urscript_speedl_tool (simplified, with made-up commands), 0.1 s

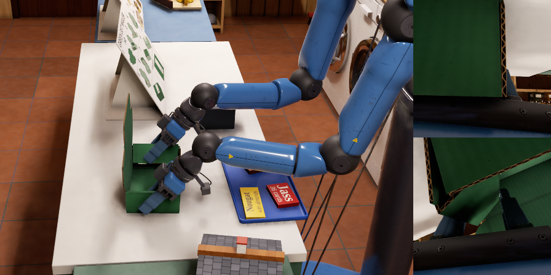R -124 965 1508, -65 73 -20, 2 -24 -97, 53. L -120 990 1310, -67 73 -9, 3 -10 -99, 30. Base. Camera 1017, 2 51 86, 100 -3 0

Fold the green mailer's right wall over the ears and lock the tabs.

right: speedl(in_tool([0.018, -0.039, 0.021, 0.39, 0.02, -0.47]), a=5)
right: rq_move(138)
left: speedl(in_tool([0.000, 0.000, 0.000, 0.00, 0.00, 0.00]), a=5)
left: rq_move(174)
set_base([0.001, 0.001, 0.01])
